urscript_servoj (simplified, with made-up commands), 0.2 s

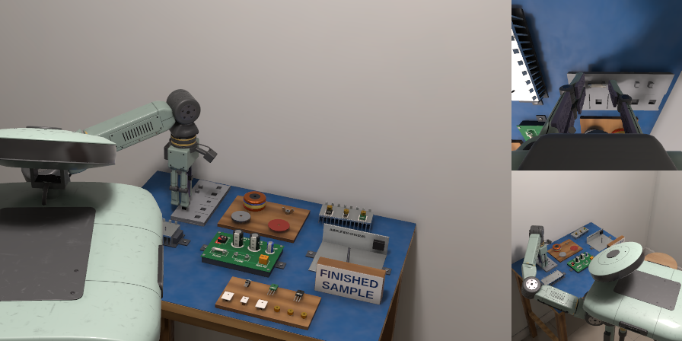R joints -18 107 75 85 73 105 42, 704 -241 47, 0 0 -100, 92 -38 0, 40. Torso joints 453. Base. Camera -1176 -224 1157, 87 -9 -48, -8 -100 4
servoj([-0.3195, 1.8733, 1.3169, 1.4787, 1.2779, 1.8363, 0.7261])
rq_move(170)
set_torso([0.453])
set_base([0.000, 0.000, 0.0000])

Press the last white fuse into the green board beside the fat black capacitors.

servoj([-0.3203, 1.8719, 1.3179, 1.4812, 1.2790, 1.8343, 0.7248])
